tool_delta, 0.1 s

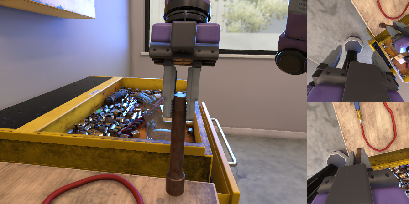R 40 97 274, -7 94 -34, -98 0 21, 21. L 191 -44 198, 0 100 0, -55 0 84, 94. Camera 307, 1 30 96, 100 -2 0

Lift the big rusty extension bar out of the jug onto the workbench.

R493500516500500500479 L499500500
